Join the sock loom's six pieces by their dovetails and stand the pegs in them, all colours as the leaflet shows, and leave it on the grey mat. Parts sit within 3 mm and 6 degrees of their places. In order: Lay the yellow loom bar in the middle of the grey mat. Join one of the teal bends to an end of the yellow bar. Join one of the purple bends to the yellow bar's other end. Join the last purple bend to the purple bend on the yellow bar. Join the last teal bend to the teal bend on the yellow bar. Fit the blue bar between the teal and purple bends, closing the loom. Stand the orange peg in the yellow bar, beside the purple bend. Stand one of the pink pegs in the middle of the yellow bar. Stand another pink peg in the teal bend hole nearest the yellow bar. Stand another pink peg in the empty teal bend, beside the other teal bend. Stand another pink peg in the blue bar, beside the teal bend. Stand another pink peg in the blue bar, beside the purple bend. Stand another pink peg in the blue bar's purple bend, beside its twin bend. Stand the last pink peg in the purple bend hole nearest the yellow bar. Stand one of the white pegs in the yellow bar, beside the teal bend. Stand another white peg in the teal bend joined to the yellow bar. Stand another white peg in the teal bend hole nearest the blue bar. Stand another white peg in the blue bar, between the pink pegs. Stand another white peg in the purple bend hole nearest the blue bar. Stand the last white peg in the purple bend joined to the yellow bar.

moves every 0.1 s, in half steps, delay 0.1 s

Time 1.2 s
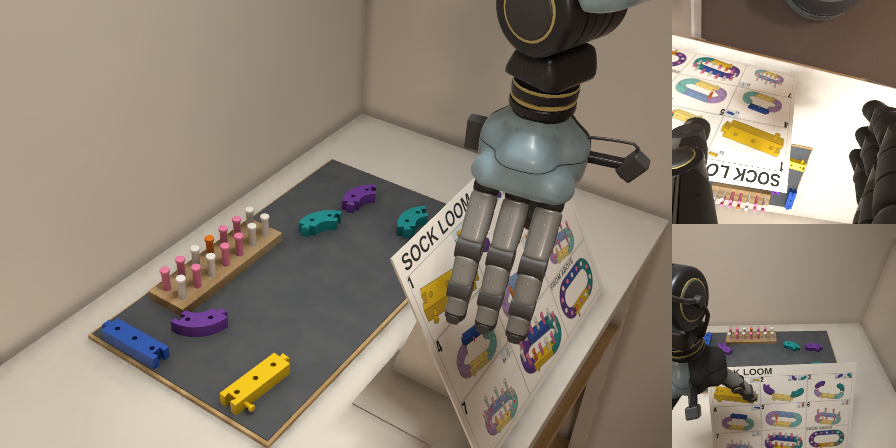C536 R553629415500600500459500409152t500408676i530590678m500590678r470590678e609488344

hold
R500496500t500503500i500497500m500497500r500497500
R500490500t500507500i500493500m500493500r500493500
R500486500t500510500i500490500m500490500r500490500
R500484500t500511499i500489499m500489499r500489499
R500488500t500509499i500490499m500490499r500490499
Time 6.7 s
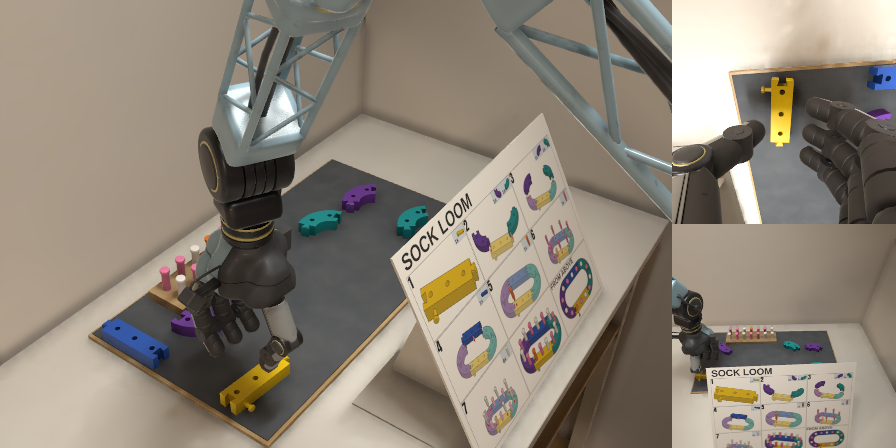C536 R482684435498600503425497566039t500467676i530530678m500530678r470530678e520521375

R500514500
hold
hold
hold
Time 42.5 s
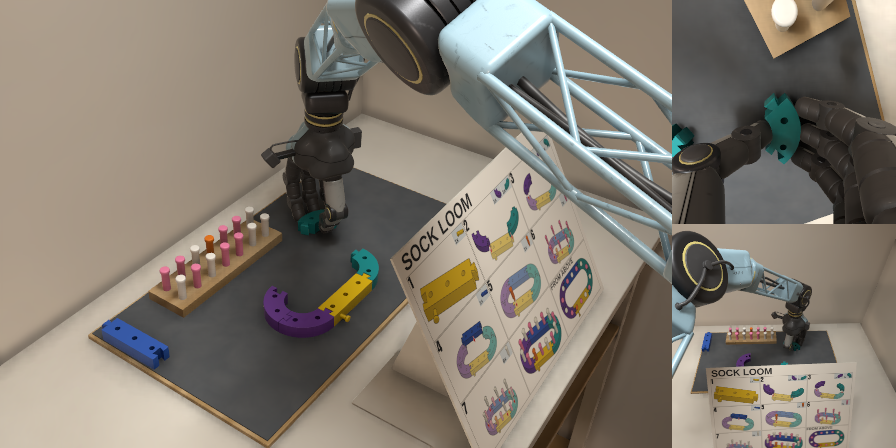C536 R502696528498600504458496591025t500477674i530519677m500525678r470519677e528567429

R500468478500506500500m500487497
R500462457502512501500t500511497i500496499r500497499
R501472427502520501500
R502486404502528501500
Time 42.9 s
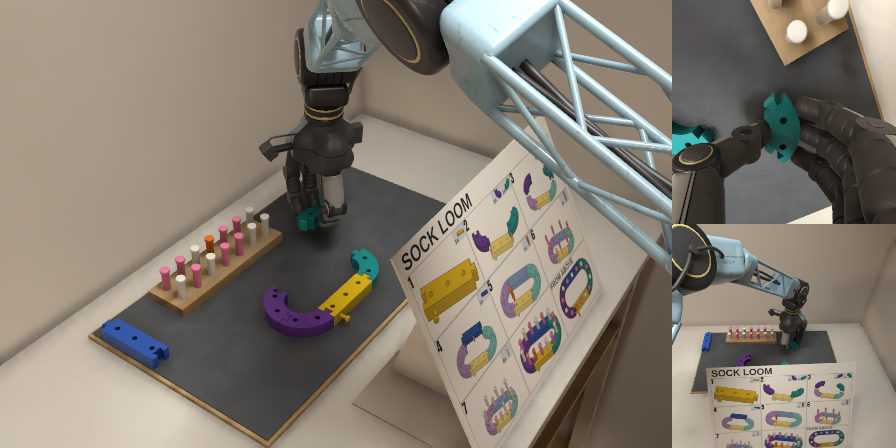C536 R502689520498600505465495593025t500477675i530519677m500525679r470519677e526557422

R501496399502528501500e465440426
R501498412503526499500
R502500441503518499500
R502500468500510500500
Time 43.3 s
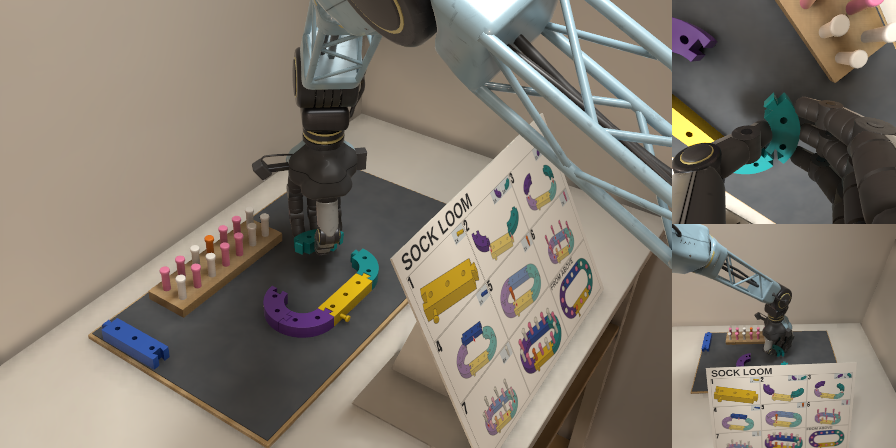C536 R502689502498600508482492598025t500477675i530519677m500525679r470519677e520546409

hold
R501500498
R498500499
hold
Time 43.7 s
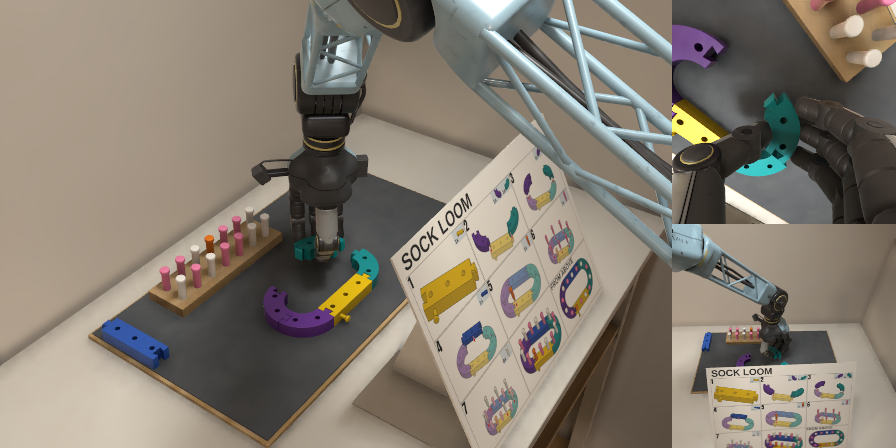C536 R502689501498600507483493598025t500477675i530519677m500525679r470519677e520546408

hold
R514500508501502498500
R526500515
R534502518502502501500
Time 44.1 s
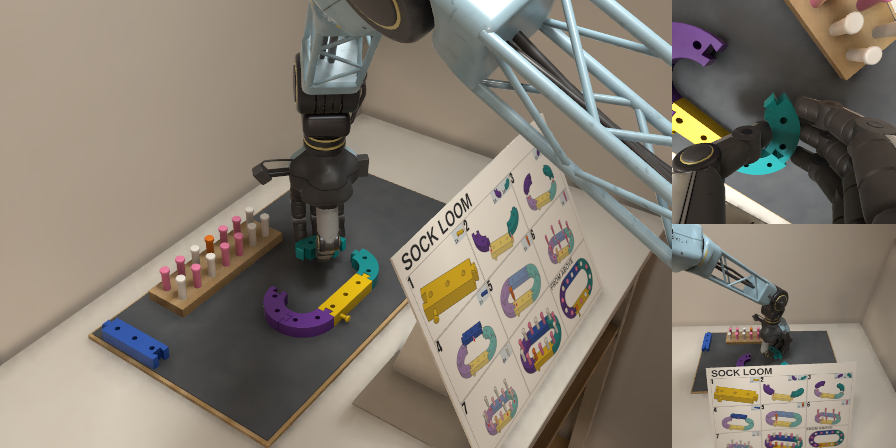C536 R505689502499600507484493598025t500477675i530519677m500525679r470519677e521546409

R532502517502502501500
R522502511
R509504504
R502506501
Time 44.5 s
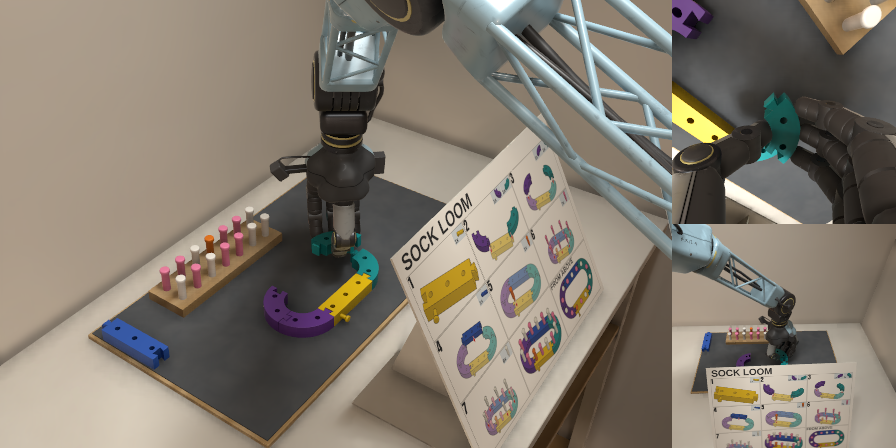C536 R509690504499600508485492599025t500477675i530519677m500525679r470519677e523545411

R500506500
R500504500
R500504500
R500502500
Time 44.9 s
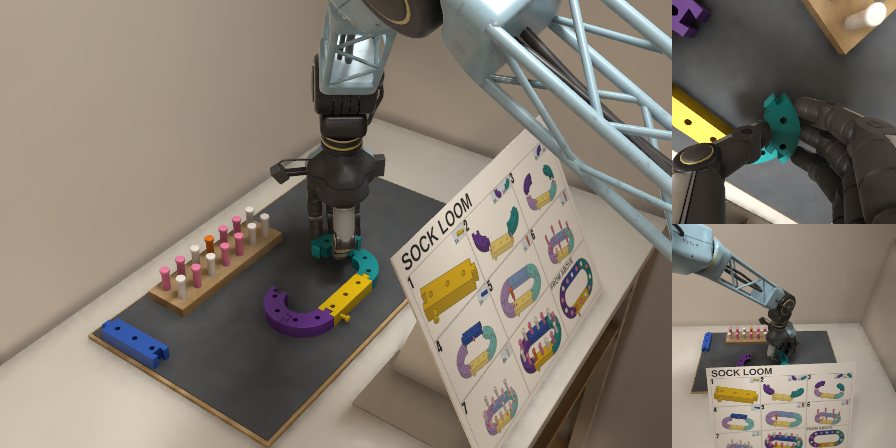C536 R509691504499600508485492599025t500477675i530519677m500525679r470519677e523546411

R499502497
R501500498
R503500499
R504500501
